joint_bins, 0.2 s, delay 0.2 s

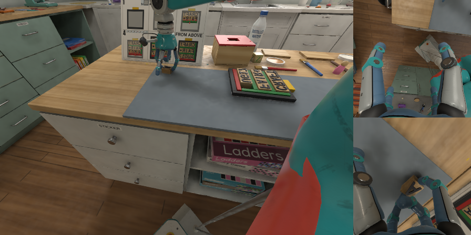R joints 59 45 -57 51 -104 79 -105, 574 -393 33, 0 1 -100, 50 -87 -1, 68, tips 0 -98 105, 25 0 125, 0 -17 79, -24 0 125. L joints 131 24 -88 34 -55 115 -47, 488 64 540, -1 0 -100, 0 -100 0, 126, tips 0 73 123, 73 0 123, 0 -73 123, -73 0 123. Torso joints 439. Base. Head -42 45. Camera 137 -54 274, 53 -47 -71, -67 -74 0

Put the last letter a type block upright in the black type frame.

129 132 129 135 129 132 132 137 128 128 128 128 128 128 128 128 128 128 128 128 128 129 128 130 128 128 129 255 128 128 128 128 128 128 128 128 128 128 128 128 128 128 128 128 128 128
